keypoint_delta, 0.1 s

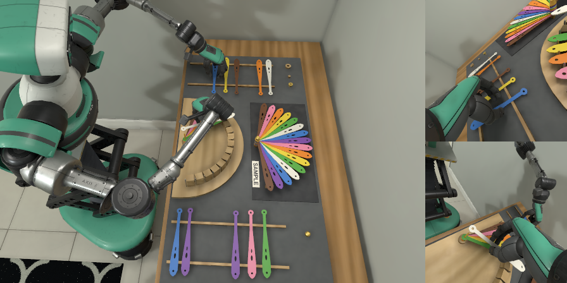R -43 859 608, 0 100 -1, -43 1 90, 7, tips 15 35 125, 24 57 126, 7 58 126, -10 41 61, -22 40 55. L 3 920 891, 0 100 0, -100 0 8, 21, tips 15 -29 125, 24 -65 126, 6 -64 126, -10 -40 66, -21 -39 60. Base. Camera 1768, -1 85 53, 100 1 0

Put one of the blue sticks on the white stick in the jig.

R498511497504500510509500496t501506498i499496499m500496498r500499500l500500500 L500500500495500500504500500t500500500i500499500m500500500r500500500l500500500 B500500500
